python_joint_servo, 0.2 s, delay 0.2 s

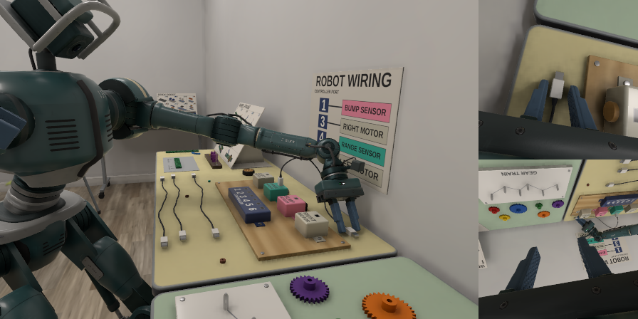R joints 24 128 -21 112 -10 52 -63, 396 -340 319, 51 61 -61, -77 64 0, 56. L joints 77 20 -72 23 -74 63 -64, 710 225 16, 34 -49 -80, -82 -57 0, 30. Torso joints 261. Base. Camera 699 -526 359, -34 91 -24, 94 35 1
right.servo_j([0.422, 2.240, -0.367, 1.957, -0.171, 0.908, -1.104])
right.gripper.move(0.056)
left.servo_j([1.336, 0.351, -1.263, 0.397, -1.290, 1.106, -1.111])
left.gripper.move(0.030)
torso.move(0.261)
base.move(0.000, 0.000, 0.000)

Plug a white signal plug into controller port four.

left.servo_j([1.338, 0.342, -1.258, 0.372, -1.284, 1.114, -1.131])
left.gripper.move(0.000)
